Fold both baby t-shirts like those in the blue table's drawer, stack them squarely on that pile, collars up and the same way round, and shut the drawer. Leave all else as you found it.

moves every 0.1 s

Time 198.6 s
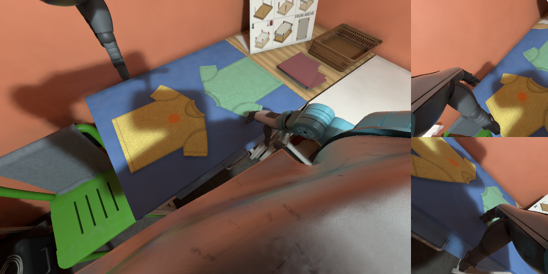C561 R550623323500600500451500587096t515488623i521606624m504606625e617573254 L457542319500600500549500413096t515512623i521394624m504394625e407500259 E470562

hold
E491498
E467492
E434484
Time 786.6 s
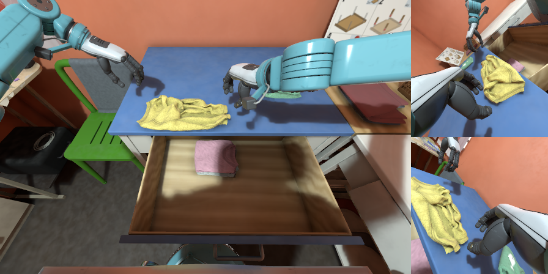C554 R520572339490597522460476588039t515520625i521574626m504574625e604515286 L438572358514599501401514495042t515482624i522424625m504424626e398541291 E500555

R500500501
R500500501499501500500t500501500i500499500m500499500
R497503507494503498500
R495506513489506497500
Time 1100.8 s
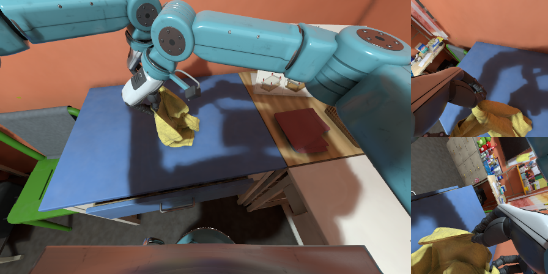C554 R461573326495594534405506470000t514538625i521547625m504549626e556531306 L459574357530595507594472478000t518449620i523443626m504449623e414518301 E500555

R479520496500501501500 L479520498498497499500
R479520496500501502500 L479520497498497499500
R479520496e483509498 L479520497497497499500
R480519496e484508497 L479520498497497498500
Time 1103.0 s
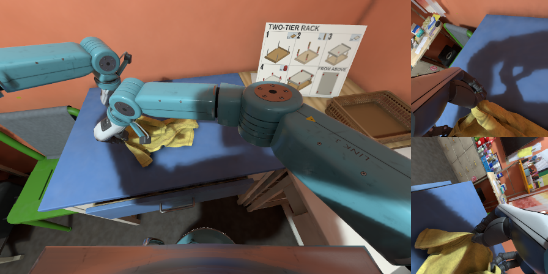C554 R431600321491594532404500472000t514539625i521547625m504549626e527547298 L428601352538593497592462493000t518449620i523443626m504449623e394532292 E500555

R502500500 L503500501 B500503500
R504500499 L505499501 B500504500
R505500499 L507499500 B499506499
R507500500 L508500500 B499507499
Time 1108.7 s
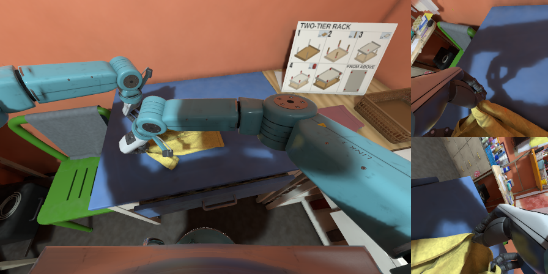C554 R445611317498594534404508474000t514539625i521547625m504549626e539556300 L443612349541591495590459488000t518449620i523443626m504449623e399538295 E500555

R495513499498500500500 L493510500
R495512498498500501500 L494510499500500499500e498501499
R495512498498500501500 L494510499
R496511499498500500500 L495509499500500499500
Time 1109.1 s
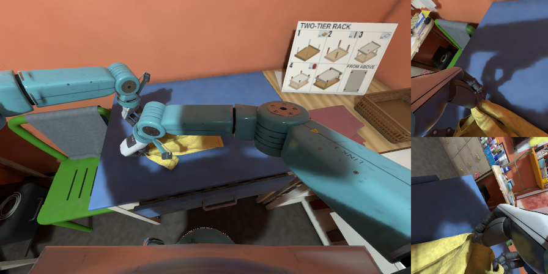C554 R444616317498595531404506473000t514539625i521547625m504549626e537559299 L440616348542591495590458488000t518449620i523443626m504449623e398539295 E500555

R497510499498500499500 L496508499
R497509499498500499500 L496508500500500499500
R497509499498500499500 L496507500
L497505500500500499500
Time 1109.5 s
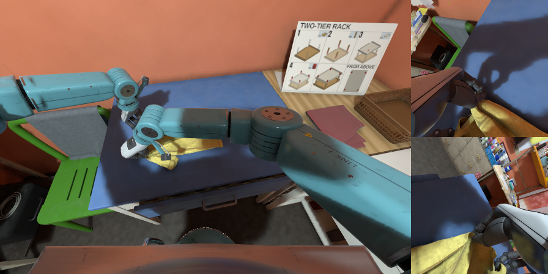C554 R443620317499596529404507473000t514539625i521547625m504549626e535561297 L439619348543590495589457488000t518449620i523443626m504449623e397541294 E500555

R499502500499500500500
hold
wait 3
R500500499
hold
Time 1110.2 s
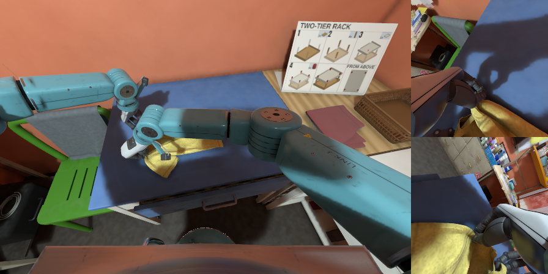C554 R443620317499596528404507473000t514539625i521547625m504549626e534561297 L438619348543590495589456488000t518449620i523443626m504449623e397541294 E500555

Lt501479488
Rt505531485i497483491m501490493 Lt500485492i497521491m500504498
Rt502514494i499498498m500501497 Lt498501499i498510495m500497500
Rt501498499i500510501m498510500 Lt497514504i499500499m500492502
Rt500495499i500515502m497510499 Lt497517504i500498499m500490503
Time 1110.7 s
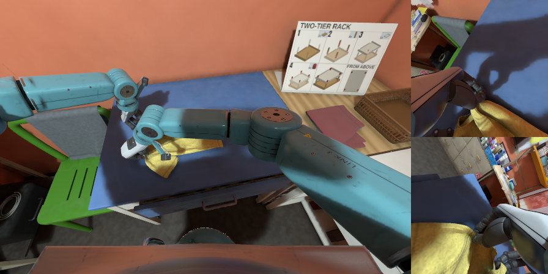C554 R443620317499596528404507473000t514539624i521551625m505553626e534561297 L438619348543590495589456488000t518451620i521442626m504448623e397541294 E500555

Rt502494500i499511500m498509499 Lt497519504m500490503
Ri499505499m499503499 Lt499510502i500498500m500496501
Rt500499500i500500499 Lt500502500m500499500
Rt500497500i500501500m500502500 Lt501500500i500498500m500499500
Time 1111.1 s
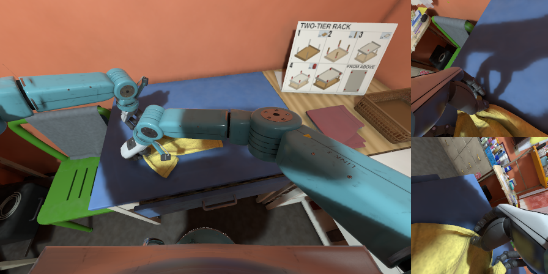C554 R443620316499596528404507473012t515533624i521561625m504561625e534561297 L438619348543590495589456488014t515469625i521440625m504439626e397541294 E500555

Rt500495500i500504500m501505500 Lt500503500i500494500m500496500
Lt500504500
Lm500497500
hold
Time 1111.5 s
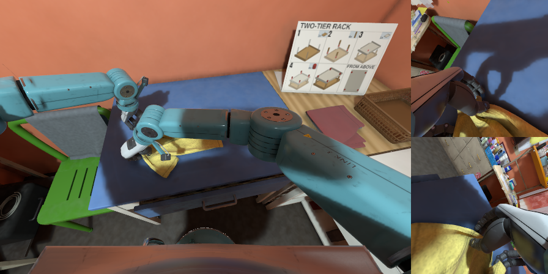C554 R443620317499596528404507473021t515529624i521565625m504565625e534561297 L438619348543590495589456488021t515471624i521435625m504435626e397541294 E500555

Rt500499500
Rt500497500i500502500m500502500 Lt500501500i500499500m500499500
R496499499500500502500 L497497500500500501500t500502500i500498500m500498500
R491498498499499503500 L494494500500501502500
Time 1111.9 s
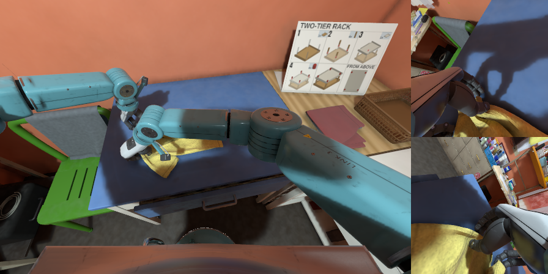C554 R442620316497596528404505473026t515526624i521567625m504567625e534561297 L438619348543590495590457488024t515473624i521433625m504433626e397541293 E500555

R488497498499499504500 L491492500500502502500
R488497498499499505500t500498500i500503500m500502500 L490492500500503502500t500502500m500499500
R491492498498500504500 L491489500501506504500t500503500i500498500m500498500
R495486498498502504500 L491485501502509506500
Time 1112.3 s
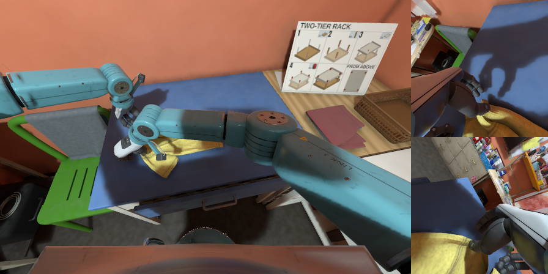C554 R437618316492596526404500472029t515525624i521569625m504569625e532562296 L434615348539592493590460484027t515474624i521432625m504432626e395539292 E500555

R498482498498503504500 L492482501502511507500
R499481498498504503500 L492481502502512507500
R499481498497504503500 L492481502502513507500
R499481498497504503500t500498500i500502500m500503500 L491482502502512507500t500501500i500499500m500498500
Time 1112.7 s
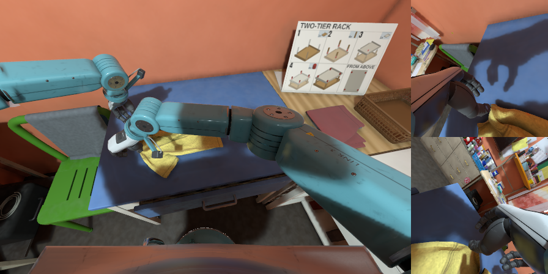C554 R436609314488597523403493478030t515524624i521570625m504569625e535560297 L430607349527596490589471465030t515476624i521431625m504431626e393535291 E500555

R506483498497506503500e513493507 L493484502503513506500t500502500i500498500
R515485500497508503500t500498500 L495486502504514506500m500498500
R520486500497510502500 L496487503505515505500e493491494
R522487500497510502500 L496488503505515505500e493489493
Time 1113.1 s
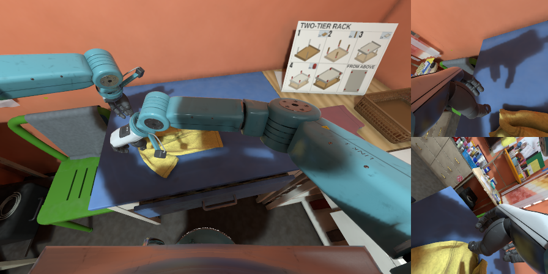C554 R442603314487597520401489490034t515522624i521572625m504572625e542558300 L427601350517598491582481446034t515478624i521429625m504429626e390531289 E500555

R521486500497510502500 L496488503505516505500
R521486500497510502500 L496488503505515505500
R521487500497510501500 L496489502505515504500
R522487501497510501500 L496488503505515504500
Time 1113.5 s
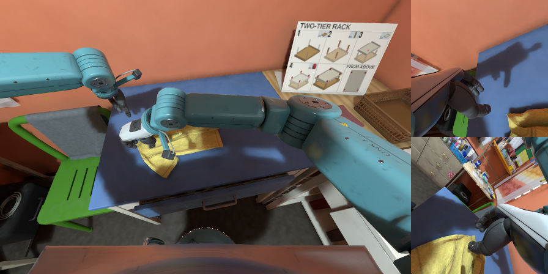C554 R451598314487597518401486505035t515522624i521572625m504572625e552558302 L425596351509600496569491428034t515478624i521429625m504428626e387528286 E500555

R521486501497510502500 L496488503505516505500
R521486500497510502500 L496488503505515505500
R521487500496510502500 L496488502505515505500
R522487500496510502500 L495488502506515505500
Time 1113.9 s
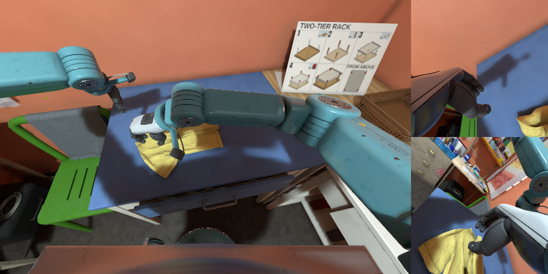C554 R460592314486598516403483520035t515522624i521572625m504572625e561558303 L423591352501600502551501414034t515478624i521429625m504428626e383527282 E500555

R522487500497509501500 L495488503506516505500
R522487500497510501500t500498500i500502500m500502500 L496488503505516504500t501501500i500499500m500499500
R525489502498511502500e523497499 L499491502504514503500t501502500i500498500m500498500
R531494505499511502500 L502494502503512501500e494498492
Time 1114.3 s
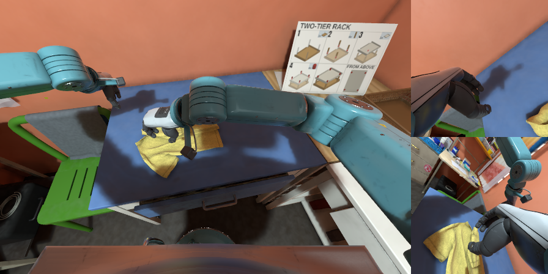C554 R470587314486598514408482535038t515521624i521573625m504574625e570557302 L422587354497600509532509406036t515479624i521427625m504427626e379526276 E500555

R535497506499511502500 L504497503502512500500t500502500e496498494
R536497507499512502500 L504496503502512500500e496499494
R535496507500512502500 L504496502502512500500e496500494
R535498506500512502500 L505497502501512500500e496499494
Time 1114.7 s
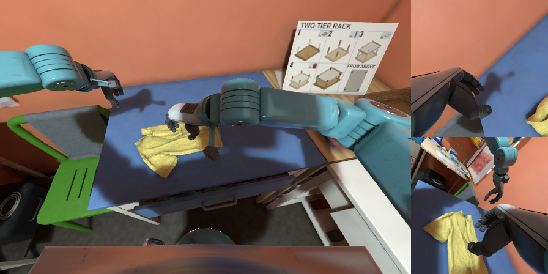C554 R485585317485598516416479550038t515521624i521574625m504574625e583558299 L424585355499599512515512402038t515480624i521427625m504427626e377526274 E500555

R535496507500512502500 L505496503501512500500
R536497507499512502500 L505497502502512500500
R535498507499512502500 L504498502502512500500
R535497507500512502500 L504497503502512500500
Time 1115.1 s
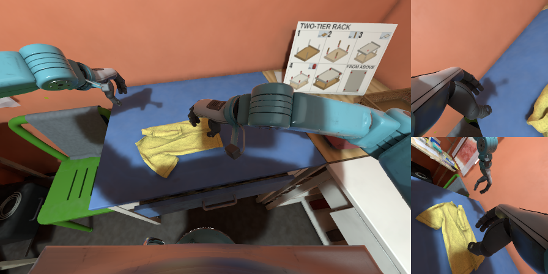C554 R500584320485597518427476564038t515521624i521574625m504574625e595559293 L426585356501599514498514401038t515480624i521427625m504427626e376526272 E500555

R535497506500512502500 L504496502502512500500
R536496507499512502500 L504496502502512500500
R535497507499512502500 L504496502502512500500
R534497507500511502500 L504497503502512500500
